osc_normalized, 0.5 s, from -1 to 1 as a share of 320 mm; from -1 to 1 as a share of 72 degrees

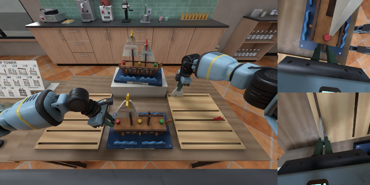R 652 -279 78, 0 1 -100, -100 0 0, 8. L 403 141 75, 0 -41 -91, -100 0 0, 20. Base. Head 0 47. Camera 178 0 545, 68 0 -73, 0 -100 0

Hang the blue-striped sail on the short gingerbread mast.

[-0.007, 0.006, 0.070, 0.000, 0.000, 0.000, 1.00, 0.000, 0.000, 0.000, 0.000, 0.000, 0.000, 0.63, 0.000, 0.000, 0.000, 0.000, 0.000]
